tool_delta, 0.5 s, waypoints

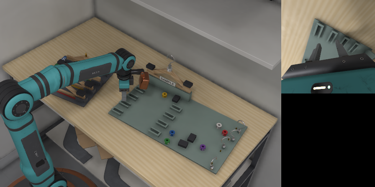R -48 1277 1311, -1 100 1, -7 -1 100, 47. Camera 1376, 2 69 72, 100 -3 0

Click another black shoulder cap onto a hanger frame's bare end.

R316370499501499439500
